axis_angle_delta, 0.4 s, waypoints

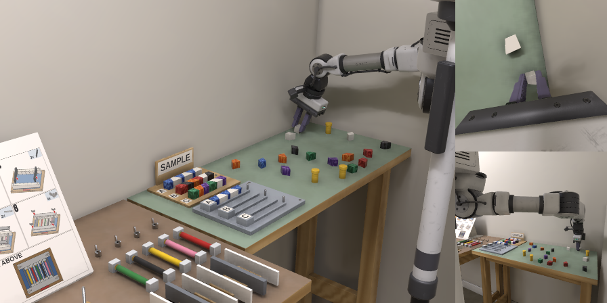R 892 -170 26, 33 7 -94, 91 23 34, 20. Base. Camera -589 1162 701, 76 -54 -36, -57 -82 1

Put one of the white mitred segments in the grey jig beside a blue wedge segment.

position: -1.1 1.5 3.2; rotation: 0.28 0.23 -0.93 6.2; gripper: 1.4
base: 0.0 0.0 0.0
